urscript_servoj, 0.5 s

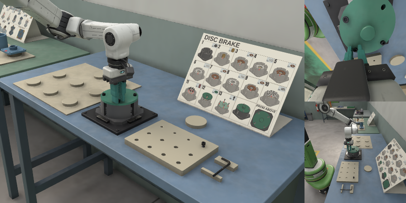R joints -33 57 100 117 -56 -97 -170, 607 -194 97, 0 0 -100, 100 -9 0, 18. Torso joints 565. Base. Camera -156 -1061 641, 66 61 -43, 69 -73 3
servoj([-0.5751, 0.9972, 1.7385, 2.0390, -0.9825, -1.6928, -2.9625])
rq_move(206)
set_torso([0.565])
set_base([0.000, 0.000, 0.0000])

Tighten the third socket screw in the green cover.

servoj([-0.5548, 1.0627, 1.7784, 2.0318, -1.0287, -1.6205, -2.6959])
rq_move(255)
set_torso([0.566])
set_base([0.000, 0.000, -0.0002])
